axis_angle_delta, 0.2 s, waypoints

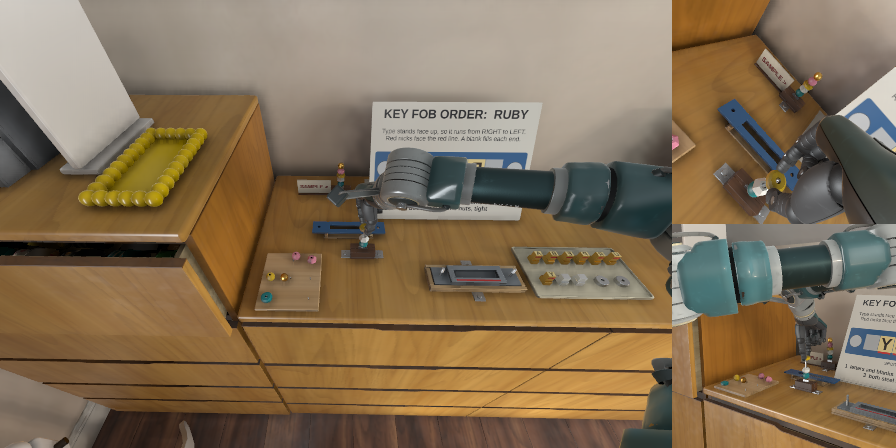R 559 -68 108, 0 0 -100, 97 25 0, 9, tips 15 29 124, 15 63 126, 7 43 70, -10 41 62, -22 40 56. Base. Head 0 46. Camera 135 -4 547, 70 0 -72, 0 -100 0

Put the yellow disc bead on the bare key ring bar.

position: -0.1 0.1 -1.0; rotation: 0.65 -0.69 0.32 0.1; gripper: 0.0; thumb: 0.1 0.5 -0.1; index: 0.1 -0.5 -0.2; middle: 0.0 0.0 0.1; ring: 0.0 0.0 0.0; little: 0.0 0.0 0.0
base: 0.0 0.0 0.0
